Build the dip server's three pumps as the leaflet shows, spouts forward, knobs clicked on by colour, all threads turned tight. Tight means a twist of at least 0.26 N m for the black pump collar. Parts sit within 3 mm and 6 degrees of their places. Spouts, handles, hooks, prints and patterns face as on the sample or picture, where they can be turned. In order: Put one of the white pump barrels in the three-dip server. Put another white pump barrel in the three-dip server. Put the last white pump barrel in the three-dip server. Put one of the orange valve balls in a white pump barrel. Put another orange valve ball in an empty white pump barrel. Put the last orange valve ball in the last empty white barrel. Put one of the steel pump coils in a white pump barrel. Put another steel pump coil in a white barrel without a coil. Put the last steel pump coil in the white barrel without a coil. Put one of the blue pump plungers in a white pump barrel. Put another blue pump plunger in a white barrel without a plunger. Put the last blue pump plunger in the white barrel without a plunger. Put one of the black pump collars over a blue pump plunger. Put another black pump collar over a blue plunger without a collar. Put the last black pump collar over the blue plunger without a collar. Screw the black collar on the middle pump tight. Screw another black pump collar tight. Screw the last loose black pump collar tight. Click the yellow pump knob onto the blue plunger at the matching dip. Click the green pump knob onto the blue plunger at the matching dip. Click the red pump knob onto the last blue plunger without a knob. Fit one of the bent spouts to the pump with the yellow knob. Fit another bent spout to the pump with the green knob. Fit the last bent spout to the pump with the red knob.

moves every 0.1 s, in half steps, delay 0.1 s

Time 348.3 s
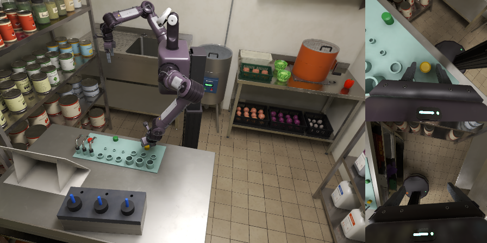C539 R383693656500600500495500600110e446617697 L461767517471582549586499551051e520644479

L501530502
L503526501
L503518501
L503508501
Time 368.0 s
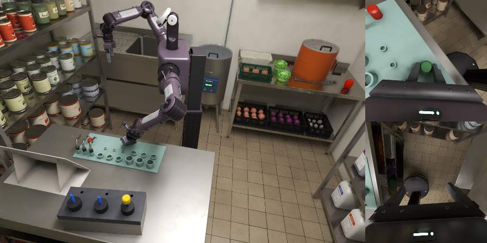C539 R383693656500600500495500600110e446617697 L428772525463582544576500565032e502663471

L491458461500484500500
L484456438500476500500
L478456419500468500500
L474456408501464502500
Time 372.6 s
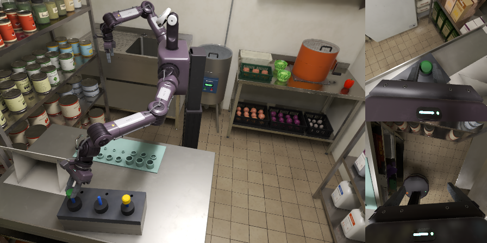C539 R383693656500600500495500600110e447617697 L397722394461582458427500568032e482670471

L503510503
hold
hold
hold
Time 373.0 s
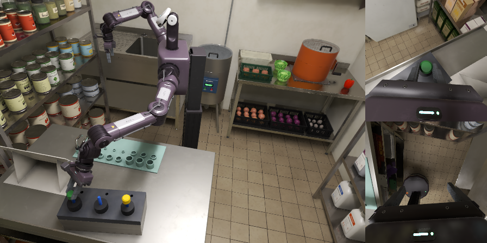C539 R383693656500600500495500600110e447617697 L397725394461582458427500568032e482671471

hold
L503494503
L504482505
L503470503
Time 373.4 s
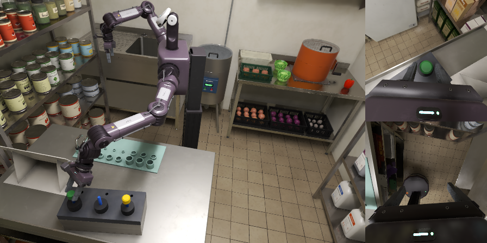C539 R383693656500600500495500600110e447617697 L397725394461582458427500568047e482671471

L498466501
L496472499
L497484499
hold
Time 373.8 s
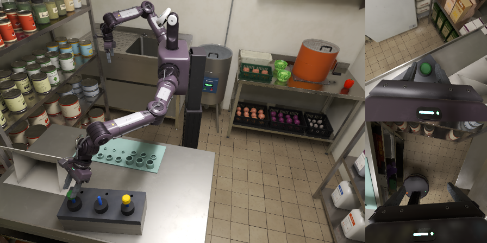C539 R383693656500600500495500600110e447617697 L397719394461582458427500568047e479670471

L501496504
L503496503499500503460
L503496503499500503460
L503498503500500500460
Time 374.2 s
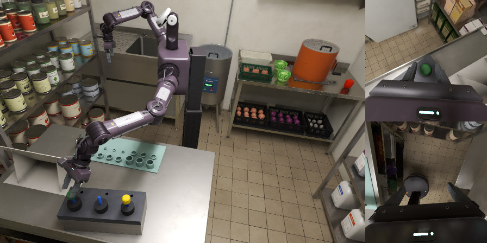C539 R383693656500600500495500600110e447617697 L396718393461582458427499568047e480670471

hold
L503498503500500500466
hold
hold
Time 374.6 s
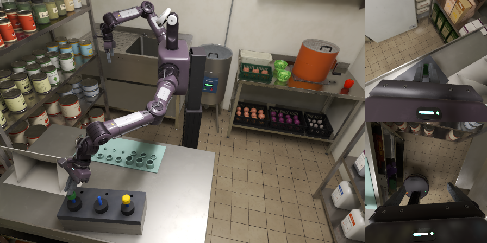C539 R383693656500600500495500600110e447617697 L396718393461582458427499568005e480670471

hold
hold
L501502504
L501508504
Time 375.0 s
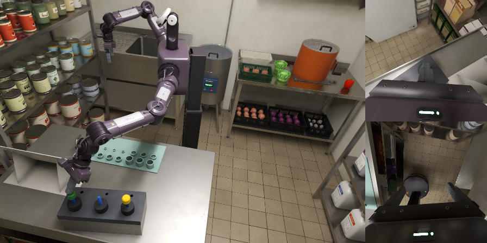C539 R383693656500600500495500600110e447617697 L397718393461582458427499568000e480670471

L503512503e497498499
L503514503
L505522503
L505530503
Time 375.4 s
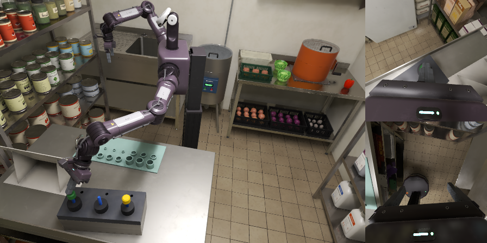C539 R383693656500600500495500600110e447617697 L396720393460581458427499568000e480669471

L504536501
L505542503503500495500
L504544501
L504548501
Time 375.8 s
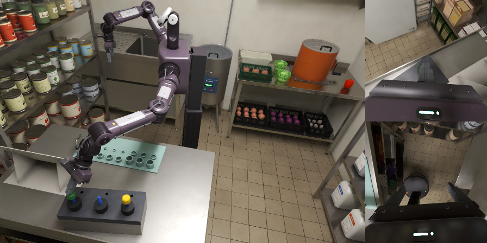C539 R384693657500600500495500600110e446617697 L396720394458579456426498568000e482670471

hold
hold
hold
L504536501
L504526501
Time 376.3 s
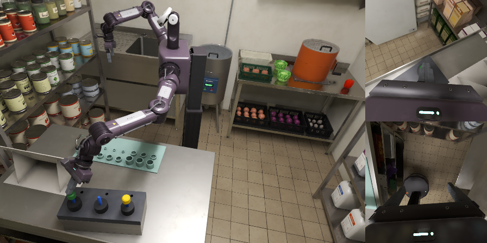C539 R384694657500600500495500600110e446617697 L396720394458579455426499567000e482670471

L505514503
L505502503
L505488503
L505470503
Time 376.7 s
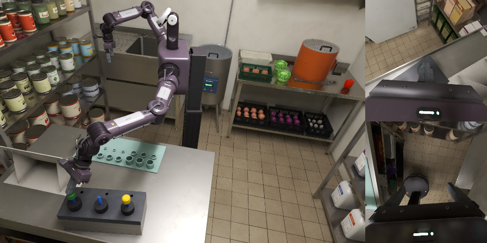C539 R383693656500600500495500600110e446617697 L396720393460581457426499568000e481670471

L506444504
L504430507
L504444505
L501468504
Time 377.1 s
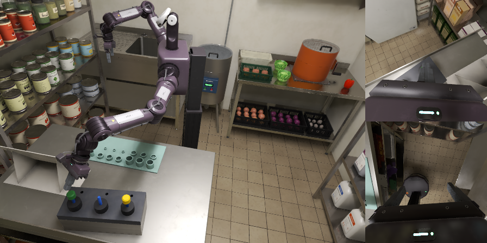C539 R383693656500600500495500600110e447617697 L397710393460582458427499568000e478667471

L501486502
hold
L503498503
hold
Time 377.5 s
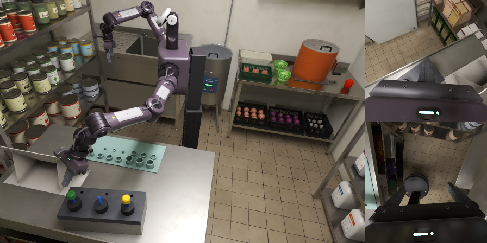C539 R383693656500600500495500600110e447617697 L396706393461582458427499568000e477666472

B501499500
B505495496
B512486489
B520476481
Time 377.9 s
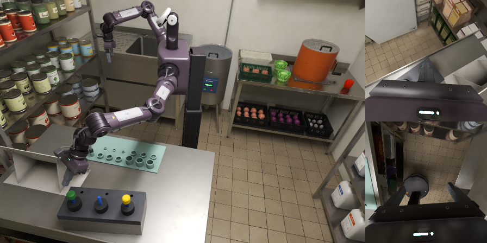C539 R383693657500600500495500600110e446617698 L395706394460582458427499568000e476666473

B528466474
B534459468
B537454465
B538452464
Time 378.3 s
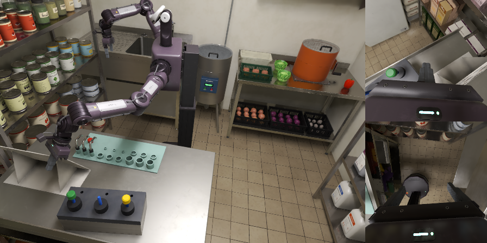C539 R375693680500600500503500600110e441617716 L367706417457582461432499574000e454666489

B538452464
B535455465
B532460469
B527467474
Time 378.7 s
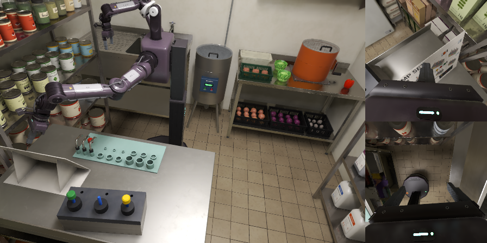C539 R367693715500600500514500599110e438617743 L330706454454582466441500581000e425666516

B520476480
B512485488
hold
hold
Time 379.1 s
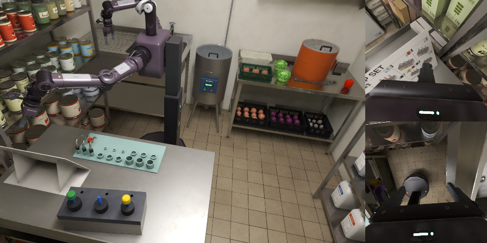C539 R364694735500600500520500598110e437617758 L311705478452582469446500584000e409666532

hold
hold
hold
hold
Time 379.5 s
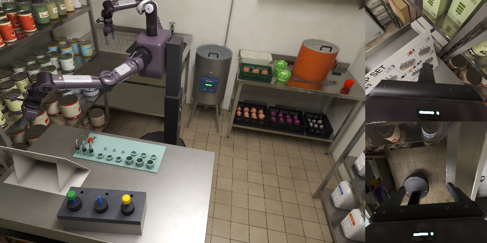C539 R365693733500600501520499598110e436617758 L313706475451582470446499584000e410666532

hold
hold
hold
hold
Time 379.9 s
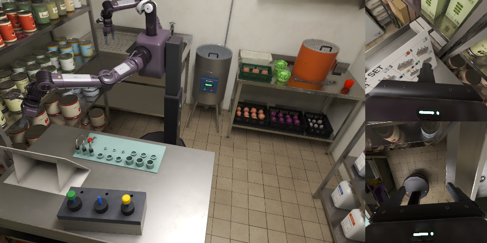C539 R365693734500600500520500598110e436617758 L312706477451582469446499584000e409666532

L512502511500500500540
L525506525500498500540
L547514541502496499540
L564522555501496497540
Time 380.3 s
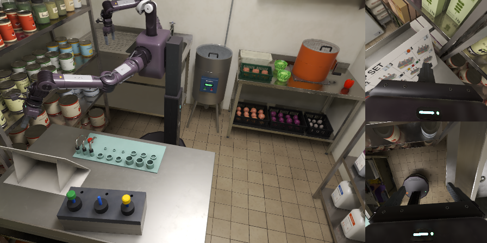C539 R364693734500600500520500598110e436617758 L315707480452582469445499583000e418666528

L576528564503496497540
L579532569505496496540
L578534571505496496528
L578536571503494497500
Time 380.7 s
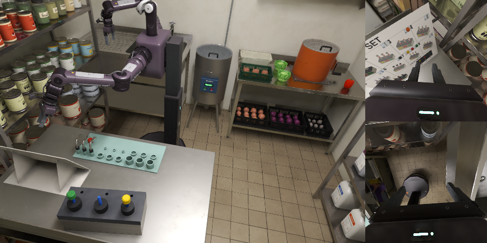C539 R365693734500600500520500598110e436617758 L329713492455583469442499582038e433661525

L577538569503494495500e563482500
L577536567504494494500
L577538567505494496500
L577542567505494496500
